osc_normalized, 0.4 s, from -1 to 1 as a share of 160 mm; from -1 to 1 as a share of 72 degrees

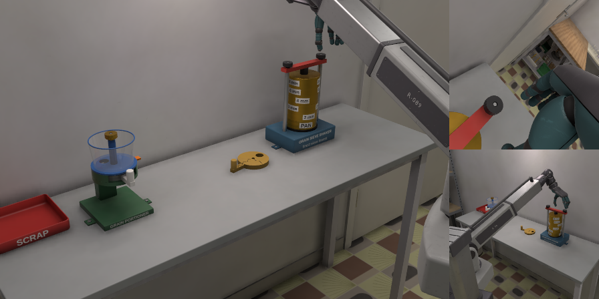R 597 -436 323, -7 0 -100, -16 -99 1, 66, tips 15 7 122, 21 88 123, 4 88 123, -13 88 119, -28 88 105. Camera -3 1144 765, 47 -77 -44, -85 -52 0

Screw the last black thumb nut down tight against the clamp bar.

[-0.227, 0.187, 0.108, 0.002, 0.076, 0.222, -0.49, 0.000, 0.000, 0.000, 0.000, 0.000, 0.000, 0.000, 0.000, 0.000, 0.000, 0.000, 0.000, 0.000, 0.000, 0.000]
